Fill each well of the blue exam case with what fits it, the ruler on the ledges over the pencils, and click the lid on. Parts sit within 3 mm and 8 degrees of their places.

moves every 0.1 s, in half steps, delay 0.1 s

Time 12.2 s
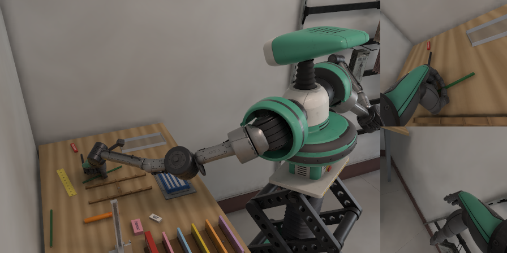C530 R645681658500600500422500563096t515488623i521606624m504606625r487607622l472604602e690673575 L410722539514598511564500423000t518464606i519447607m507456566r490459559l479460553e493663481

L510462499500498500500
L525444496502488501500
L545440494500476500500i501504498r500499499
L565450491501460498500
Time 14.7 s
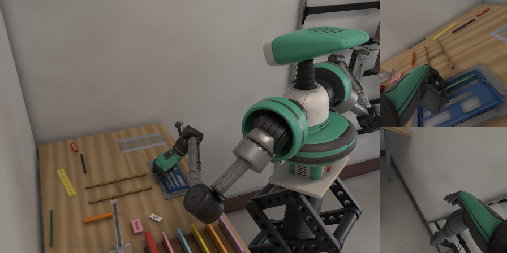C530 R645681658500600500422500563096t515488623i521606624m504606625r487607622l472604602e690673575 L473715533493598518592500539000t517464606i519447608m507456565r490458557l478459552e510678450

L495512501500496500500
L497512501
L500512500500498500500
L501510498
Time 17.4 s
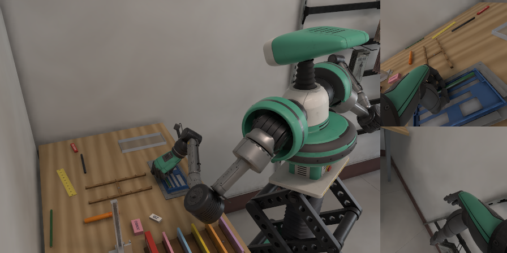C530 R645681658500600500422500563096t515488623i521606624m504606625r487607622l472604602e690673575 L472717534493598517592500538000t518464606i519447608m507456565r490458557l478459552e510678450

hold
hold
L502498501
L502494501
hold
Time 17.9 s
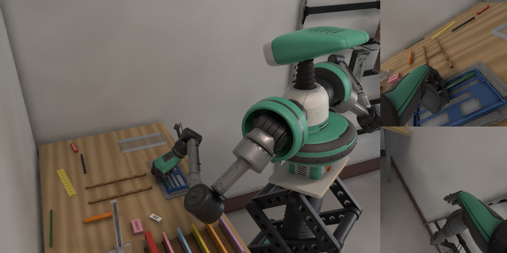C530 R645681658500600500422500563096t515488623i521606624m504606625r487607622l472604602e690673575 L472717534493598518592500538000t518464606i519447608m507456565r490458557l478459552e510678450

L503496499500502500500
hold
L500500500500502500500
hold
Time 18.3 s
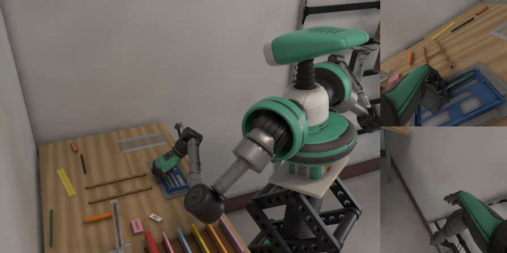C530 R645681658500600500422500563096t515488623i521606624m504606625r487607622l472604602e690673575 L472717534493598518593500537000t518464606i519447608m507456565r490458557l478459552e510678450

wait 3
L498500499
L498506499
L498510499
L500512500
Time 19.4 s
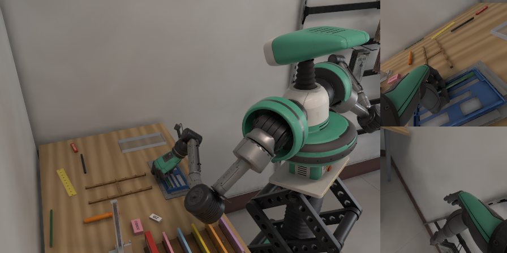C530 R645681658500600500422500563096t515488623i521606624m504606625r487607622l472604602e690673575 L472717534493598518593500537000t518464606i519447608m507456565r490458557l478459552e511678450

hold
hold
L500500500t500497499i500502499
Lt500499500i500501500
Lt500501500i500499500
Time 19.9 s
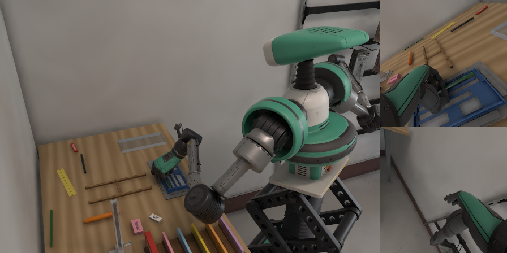C530 R645681658500600500422500563096t515488623i521606624m504606625r487607622l472604602e690673575 L472717534493598518593500537000t518464606i519447608m507456565r490458557l478459552e511678450

Lt500502500
Lt500502500i500498500
Lt500503500i500497500
Lt500503500i499495500
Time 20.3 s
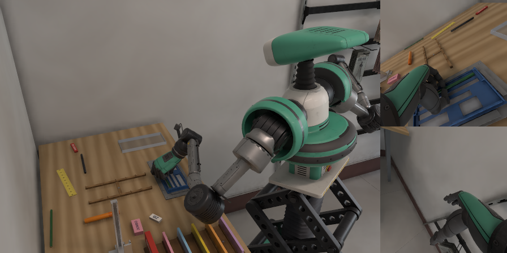C530 R645681658500600500422500563096t515488623i521606624m504606625r487607622l472604602e690673575 L472717534493598518593500537001t518466606i519446607m507456565r490458557l478459552e511678450

Lt500501500i499495500
hold
Lt500499500
Li500499500m500500501r500500501l500500501
hold
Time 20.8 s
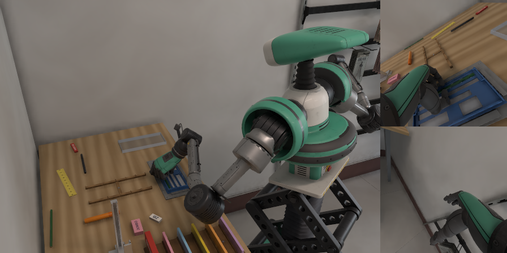C530 R645681658500600500422500563096t515488623i521606624m504606625r487607622l472604602e690673575 L472717534493598518593500537004t518467606i518441607m507456565r490458558l478459553e511678450

hold
L500476500m500500501
L500450500i500499500m500500502r500501501l500501501
L500416500m500501505r500502503l501502503
L500396500m500501505r500502504l500501503
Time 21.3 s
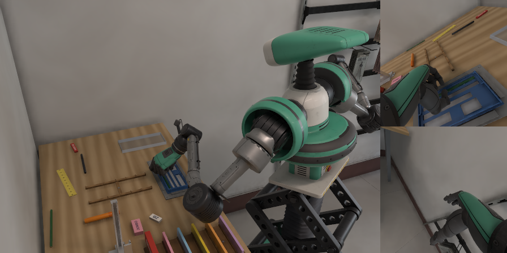C530 R645681658500600500422500563096t515488623i521606624m504606625r487607622l472604602e690673575 L472708534493598518593500537004t518467606i518440607m507456568r490459560l478460554e509677451

L500384500m500501505r500502503l500500503e471476522
L502388501m500500504r500500502l500500503e455450518
L500408500r500500502e449426505
L498436499r500500502e458426496
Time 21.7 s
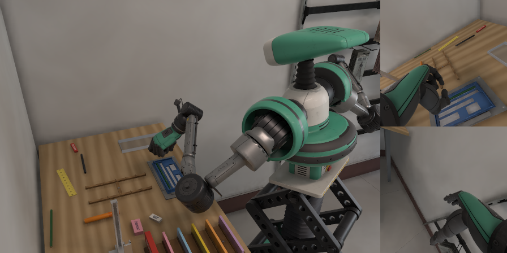C530 R645681658500600500422500563096t515488623i521606624m504606625r487607622l472604602e690673575 L472686534493598518593500537004t518467606i518439607m507457574r490460563l478460558e501667454

L498468499500500500500r500500502l501500501e478454494
hold
L501500498r500499501
Lr500499501
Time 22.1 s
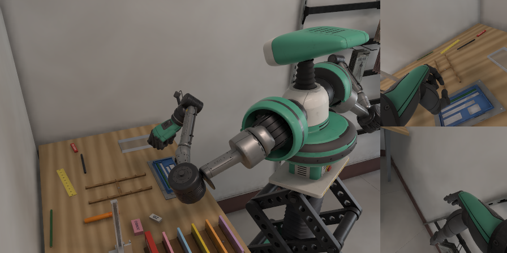C530 R645681658500600500422500563096t515488623i521606624m504606625r487607622l472604602e690673575 L472682533493598518593500537004t518467606i518439607m507457574r490460565l479460559e498661453

Ll500501501
L491508492498500496500
L468524468491498488500
L440544433484494479500e509470452
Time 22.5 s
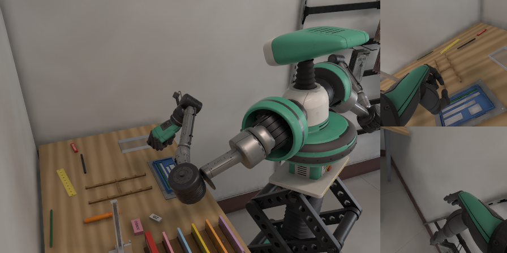C530 R645681658500600500422500563096t515488623i521606624m504606625r487607622l472604602e690673575 L470684531496599515593498538004t518467606i518439607m507457574r490460566l479461560e498661451

L417556396482490471500e516452433
L407550370486486469500e522440427
L409534362491484472500e524434431
L424516375496484479500e523440444
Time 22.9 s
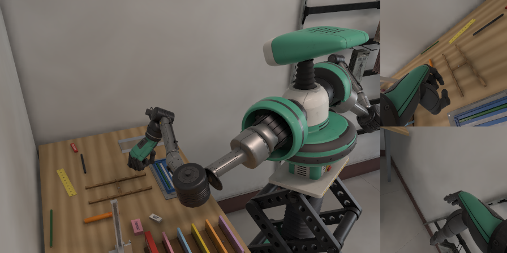C530 R645681658500600500422500563096t515488623i521606624m504606625r487607622l472604602e690673575 L453694506517598506587483546004t518467606i518439607m507457574r490460566l479461560e502649437

L446500406500486488500e517452463
L471496446501492494500e512474479
L489496480
hold
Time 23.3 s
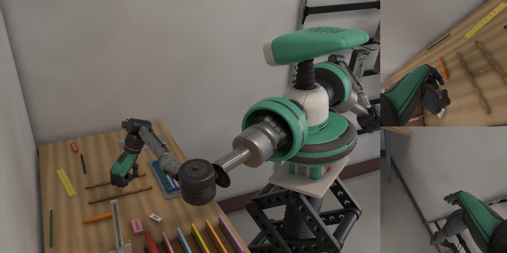C530 R645681658500600500422500563096t515488623i521606624m504606625r487607622l472604602e690673575 L445694493523597507582477552004t518467606i518439607m507457574r490460566l479461560e505643432

hold
hold
hold
L482502492502502504500t499502500i499498500
L461504480507504504500t499507500i499492500
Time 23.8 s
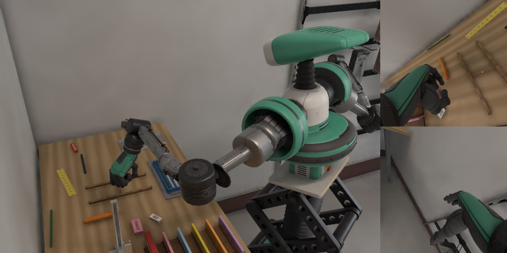C530 R645681658500600500422500563096t515488623i521606624m504606625r487607622l472604602e690673575 L444694492522597508583477551005t518467606i518439607m507457574r490460566l479461560e505643432

L432504465512506507500t498513500i498487500
L412506456515506506500t498515503i498484502
L394510448517506507500t498515509i498483510
L384512444516508509500t498515514i498483517
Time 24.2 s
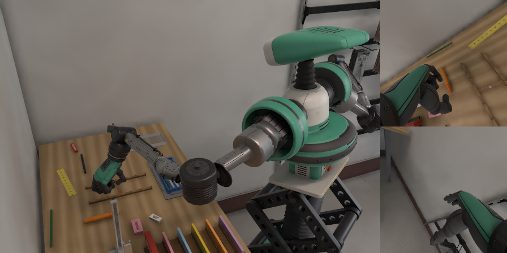C530 R645681658500600500422500563096t515488623i521606624m504606625r487607622l472604602e690673575 L427696484519597516586476545030t516483610i516421611m507457574r490460566l479461560e505643432

L382516445516508512500t500519514i499486514
L384520444519508511500t503514509
L394528448522510513500t501507504i500495502
L407536453523510516500t500502501
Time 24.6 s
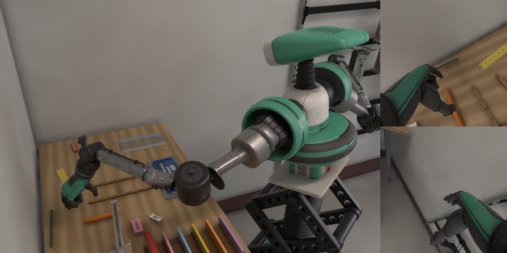C530 R645681658500600500422500563096t515488623i521606624m504606625r487607622l472604602e690673575 L404700473515595528590476536056t517502624i514406625m507457574r490460566l479461560e500651441

L436540467516506512500t499501500
L464538482509502508500t499501500i501499500
L484522495t499501500
L494508499501500503500
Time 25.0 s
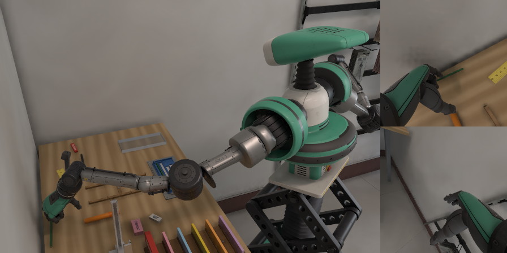C530 R645681658500600500422500563096t515488623i521606624m504606625r487607622l472604602e690673575 L395707469510593536592478531058t515503625i515403626m507457574r490460566l479461560e497654448

hold
L500500500
hold
hold
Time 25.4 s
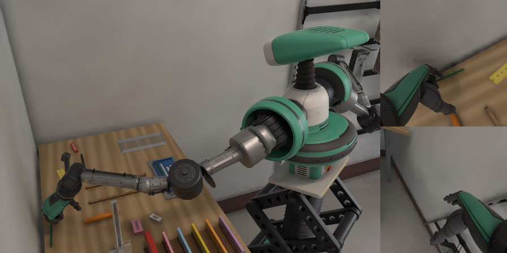C530 R645681658500600500422500563096t515488623i521606624m504606625r487607622l472604602e690673575 L395707469510593536592478531058t515503625i515403626m507457574r490460566l479461560e497654449

L498500499
L495504497
L493506496
L491508495
L491508495
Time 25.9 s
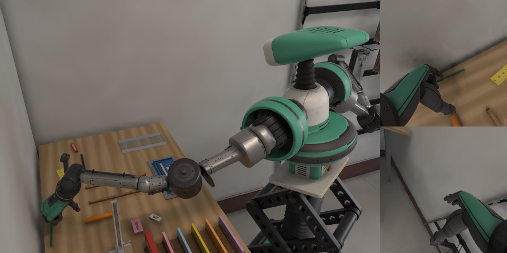C530 R645681658500600500422500563096t515488623i521606624m504606625r487607622l472604602e690673575 L393708468510593536592478531058t515503625i515403626m507457574r490460566l479461560e496654451

L490506497
L493506496
L494508499
L497510498
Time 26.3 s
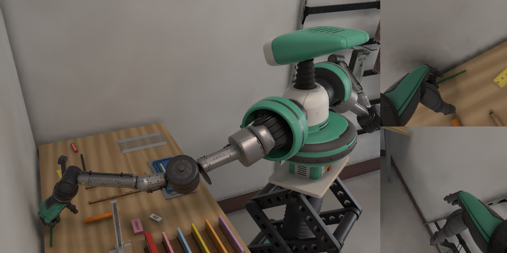C530 R645681658500600500422500563096t515488623i521606624m504606625r487607622l472604602e690673575 L392710467510593536592478531058t515503625i515403626m507457574r490460566l479461560e494654455

L500512500
L500512500
L500512500
L500512500
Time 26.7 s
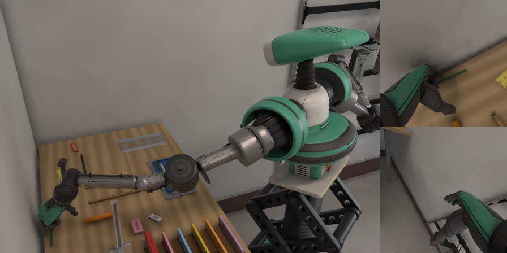C530 R645681658500600500422500563096t515488623i521606624m504606625r487607622l472604602e690673575 L392712467510593536592478531058t515503625i515403626m507457574r490460566l479461560e494654456

L501512498
L500510500
L500510500
L500500500
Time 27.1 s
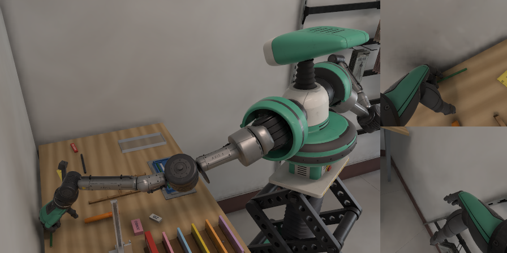C530 R645681658500600500422500563096t515488623i521606624m504606625r487607622l472604602e690673575 L392714467510593536592478531058t515503625i515404626m507457574r490460566l479461560e494655457

hold
hold
hold
hold
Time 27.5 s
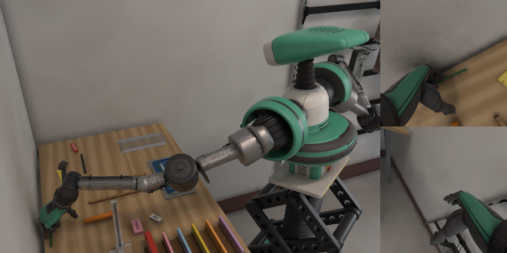C530 R645681658500600500422500563096t515488623i521606624m504606625r487607622l472604602e690673575 L392714467510593536593478531058t515503625i515404626m507457574r490460566l479461560e494655457

hold
L508498502i499500499
L518496506
L522498506
L526498508
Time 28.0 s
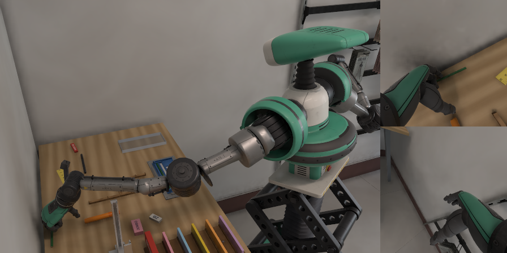C530 R645681658500600500422500563096t515488623i521606624m504606625r487607622l472604602e690673575 L394714468510593535593478531058t515503625i514404625m507457574r490460566l479461560e497657451

L526500508
L524498507
L518498508
L515500506
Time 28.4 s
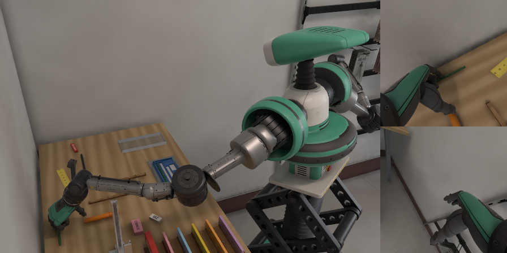C530 R645681658500600500422500563096t515488623i521606624m504606625r487607622l472604602e690673575 L399714470510593535593478531058t515503625i514404625m507457574r490460566l479461560e501657444

L510500503
hold
hold
hold
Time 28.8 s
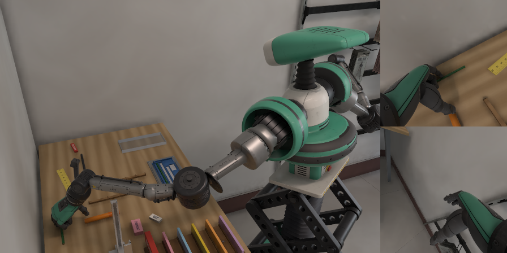C530 R645681658500600500422500563096t515488623i521606624m504606625r487607622l472604602e690673575 L400714470510593536593478531058t515503625i514404625m507457574r490460566l479461560e501657443

hold
L498486499t500495500i500508499
L497472498t500492498i500513490
L494472499497502501500t500489491i501514485
L491482499494502503500t500489485i502511485
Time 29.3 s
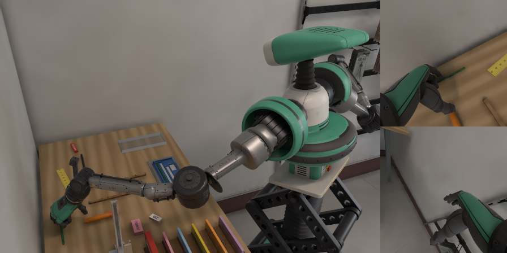C530 R645681658500600500422500563096t515488623i521606624m504606625r487607622l472604602e690673575 L400710470510593536593478531046t515496624i514416620m507457574r490460566l479461560e501655442

L488494500491500508500t501490485i502510492
L488500500490500510500t501490490i501511497
L488504500490502510500t502488495i501510499
L487504502490502510500i501506500
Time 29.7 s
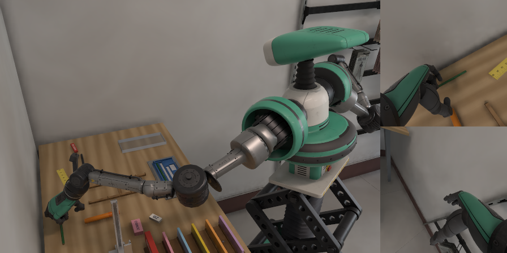C530 R645681658500600500422500563096t515488623i521606624m504606625r487607622l472604602e690673575 L397709470505595529594485531025t516483608i517429608m507457574r490460566l479461560e501656443

L487506502490500510500t501490499i501505500
L488506500491500508500i500504500
L488508500491502508500t500495500i500503500
L489508498490500510500t500501499i501506498m500500499r500500499l500499499
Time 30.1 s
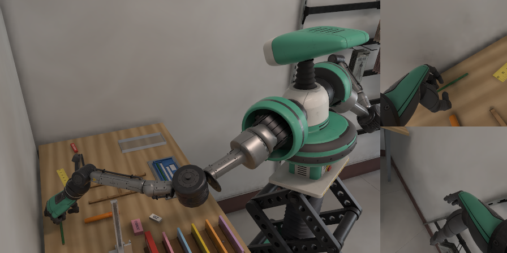C530 R645681658500600500422500563096t515488623i521606624m504606625r487607622l472604602e690673575 L394711469499597522595494531010t517471606i518436608m507457574r490460566l479461560e500656444

L493510500493500508500t500503500i500501500m499500500r500501500
L496508500495500504500t500499500r500500501
L497508501t501494498i501504498m500500499r500500499l501500499
L497504501t500499500i500499500m500500501r500499500l500500501
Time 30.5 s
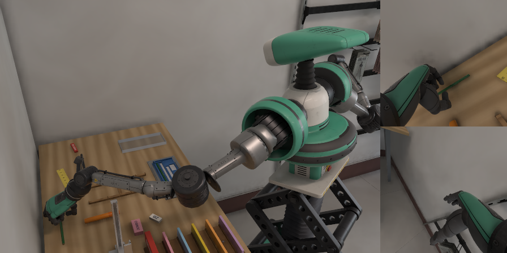C530 R645681658500600500422500563096t515488623i521606624m504606625r487607622l472604602e690673575 L393712469495598518595499531009t517471606i518438608m506457574r490460566l478460559e500657445

L498504499t500499500
L498504499t500501501r500500501
L500506500
L500506500
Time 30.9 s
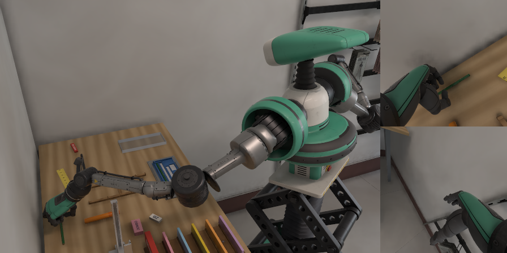C530 R645681658500600500422500563096t515488623i521606624m504606625r487607622l472604602e690673575 L392714469495598518595499531008t518469606i518437607m506457574r490460566l478460560e500658446

L500506500
L500506500
L500506500
L500506500
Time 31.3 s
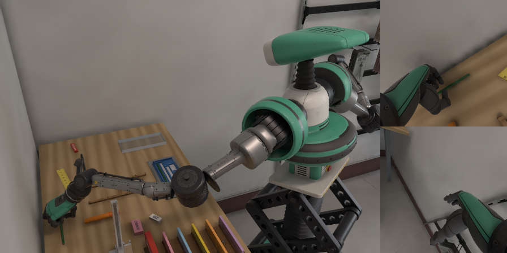C530 R645681658500600500422500563096t515488623i521606624m504606625r487607622l472604602e690673575 L392715469495598518595499531008t518469606i518437608m506457575r490460566l478460560e500658446

hold
hold
hold
L498500499500498500500
L498504496499494502500
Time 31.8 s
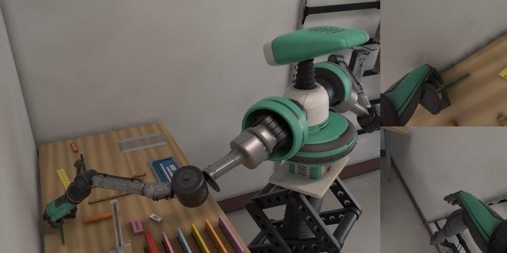C530 R645681658500600500422500563096t515488623i521606624m504606625r487607622l472604602e690673575 L392716469495598518595499532008t518469606i518437608m506457575r490460566l478460560e500659446

L497508494499492502500
L495508493502492501500
L495508493502492501500
L498508496
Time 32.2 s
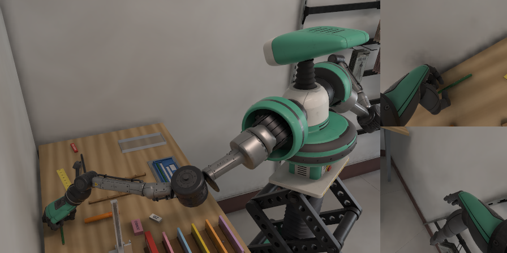C530 R645681658500600500422500563096t515488623i521606624m504606625r487607622l472604602e690673575 L391717468493598518593500537008t518469606i518437608m506457575r490460566l478460560e500659447

L500512500
L500512500
L500512500
L501512498
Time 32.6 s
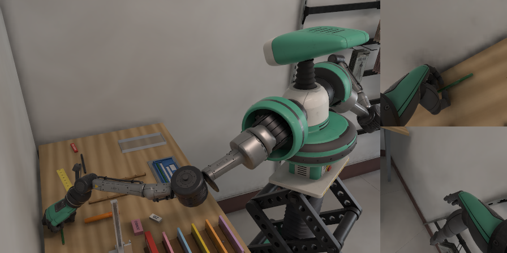C530 R645681658500600500422500563096t515488623i521606624m504606625r487607622l472604602e690673575 L391720468493598517593500538008t518469606i518437608m506457575r490460566l478460560e500660448

L500512500
L500510500
L500510500
L501512498
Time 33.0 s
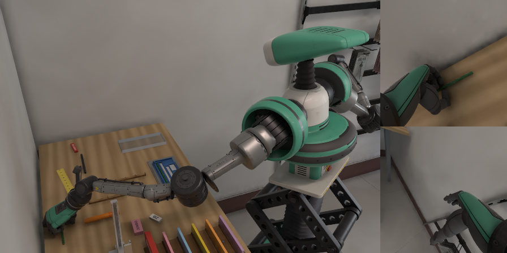C530 R645681658500600500422500563096t515488623i521606624m504606625r487607622l472604602e690673575 L391722468493598518593500538008t518469606i518437607m506457575r490460566l478460560e500661449

L500500500
hold
hold
hold
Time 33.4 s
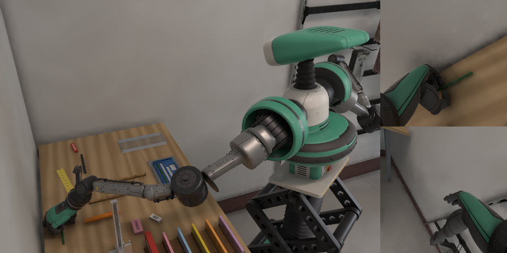C530 R645681658500600500422500563096t515488623i521606624m504606625r487607622l472604602e690673575 L391721468493598517593500538008t518469606i518437607m506457575r490460566l478460560e500661449

hold
Lt499500501
Lt499497501i500503501
Lt499495500i500505500
Lt500496500
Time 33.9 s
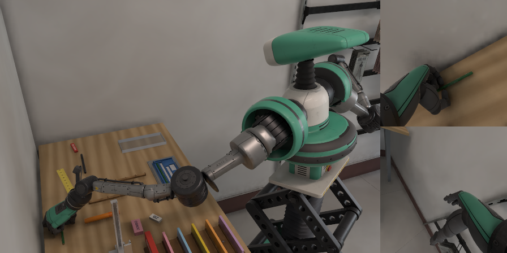C530 R645681658500600500422500563096t515488623i521606624m504606625r487607622l472604602e690673575 L391721468493598517593500538006t517468607i518438608m506457575r490460566l478460560e500661449

Lt500497500i500505500
L500502500i500505500
Li500505500
Lt500498500i500505500
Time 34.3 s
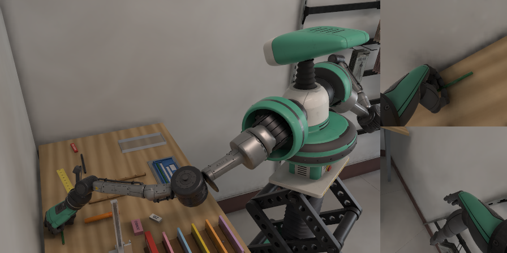C530 R645681658500600500422500563096t515488623i521606624m504606625r487607622l472604602e690673575 L391721468493598517593500538000t517464606i519444608m506457574r490460566l478460560e500661449

Lt501500500i500501500
Lt500500499i500502499m500500499r500500499l501500499
L500504500t501498498i501503497m500500497r500500497l501500497
hold
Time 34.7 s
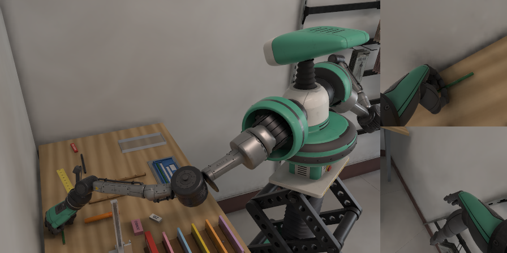C530 R645681658500600500422500563096t515488623i521606624m504606625r487607622l472604602e690673575 L391722468493598517593500538000t518464606i519446607m506457573r490460565l479460559e500661449

Lt500497499i500504499m500500497r500500497
Li500503499m500500497r500500497l500500498
Lm500500497r500500497l500500498
Lt500497499m500500497r500500497l500500498
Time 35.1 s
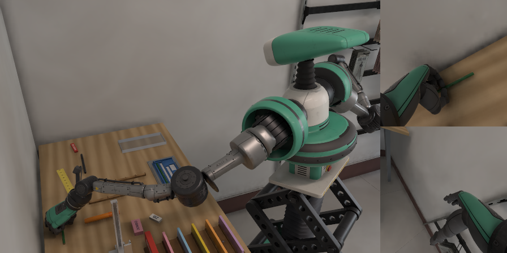C530 R645681658500600500422500563096t515488623i521606624m504606625r487607622l472604602e690673575 L391722468493598517593500538000t518464606i519446607m506457569r490460561l479460556e500661449

L502496501m500500497r500500497l500499498
L505478503
L515456511m500500497r500499498l500499498
L537436528m500499498
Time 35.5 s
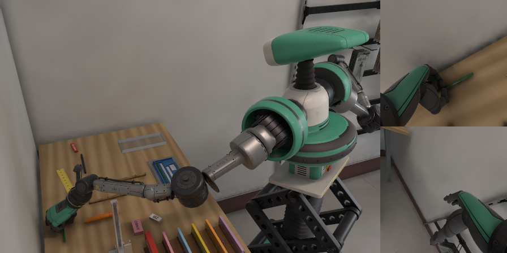C530 R645681658500600500422500563096t515488623i521606624m504606625r487607622l472604602e690673575 L392717469493598517593500538000t517464606i519446607m506457566r490460559l478459553e501660446

L563434551t500499500i500502500m500499500r499498500
L587448569t500498499l500500501
L602464580499500497500i500503499m500500502
L608480586t501497499m500500501
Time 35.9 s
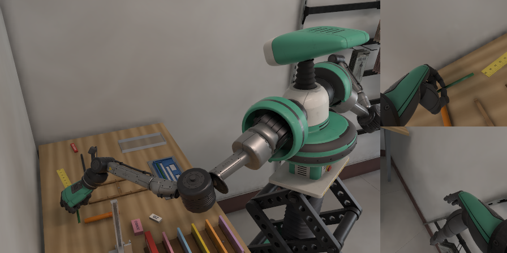C530 R645681658500600500422500563096t515488623i521606624m504606625r487607622l472604602e690673575 L408707481492598517592501538000t517464606i519446608m506456566r490458559l478459553e506652434

L608488586t501496499i501504498l501500500
L609494587m500500499r500500499l501500499
L610498585e501496498
L609500587t500496498m500500498e497516510
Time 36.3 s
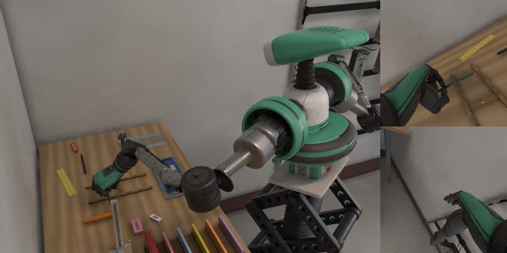C530 R645681658500600500422500563096t515488623i521606624m504606625r487607622l472604602e690673575 L430705499492598517592501538000t518463606i519447608m506456566r490458558l479459553e507648431

L607498587e495536520
L608502588e494554531
L608504588e492564542
L609508587499500497500
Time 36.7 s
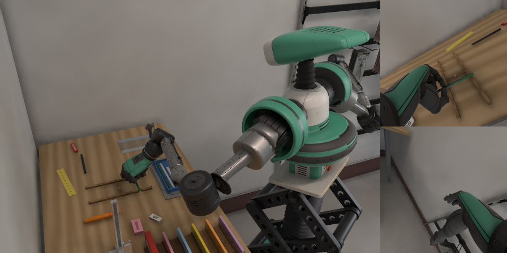C530 R645681658500600500422500563096t515488623i521606624m504606625r487607622l472604602e690673575 L453705517492598517592501538000t518463606i519446608m506456564r490458558l479459553e506658436

L604512584
L595522579
L584532567
L557538545t500498499i500503498m500500501
